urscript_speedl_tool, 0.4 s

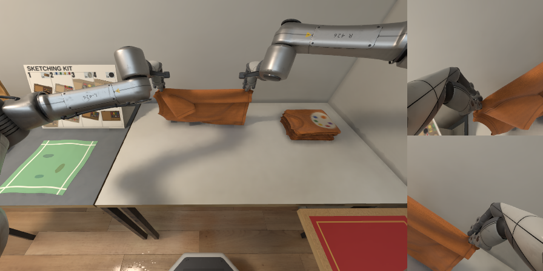R 184 337 605, 0 95 32, 0 -32 95, 0, tips 17 43 135, 26 55 136, 7 55 135, -11 51 131. L -180 335 607, 0 95 32, 0 32 -95, 0, tips 17 -40 135, 25 -52 135, 6 -53 136, -11 -52 132. Base. Head 0 46. Camera 561, 0 72 69, 100 0 0

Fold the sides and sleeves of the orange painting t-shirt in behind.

speedl(in_tool([0.001, -0.119, 0.056, 0.05, 0.01, 0.00]), a=5) # right
rq_move(255) # right
set_thumb([0.000, 0.000, 0.000]) # right
set_index([0.000, 0.000, 0.000]) # right
set_middle([0.000, 0.000, 0.000]) # right
set_ring([0.000, 0.000, 0.000]) # right
speedl(in_tool([0.000, 0.119, 0.058, -0.03, 0.00, 0.00]), a=5) # left
rq_move(255) # left
set_thumb([0.000, 0.000, 0.000]) # left
set_index([0.000, 0.000, 0.000]) # left
set_middle([0.000, 0.000, 0.000]) # left
set_ring([0.000, 0.000, 0.000]) # left
set_base([0.000, 0.000, 0.000])
set_head([0.00, 0.00])
